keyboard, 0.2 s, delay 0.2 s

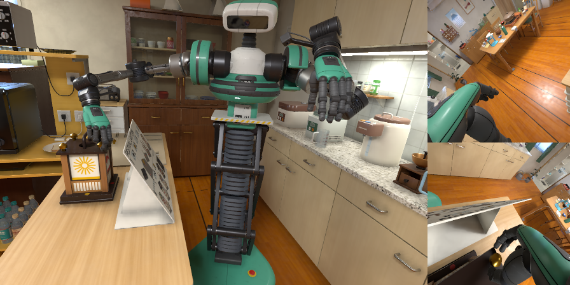R -388 301 820, -13 99 9, 70 16 -70, 36, tips 15 21 124, 24 72 126, 6 72 125, -10 40 65, -22 40 59. L 262 99 586, 0 100 0, 10 0 99, 96, tips 15 12 123, 21 -106 124, 4 -106 125, -13 -107 122, -28 -104 102. Base. Camera 1367, 2 32 95, 100 -6 0

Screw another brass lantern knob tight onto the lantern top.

R> x11 thumb 0 -1 0 index 0 -2 0 middle 0 -2 0
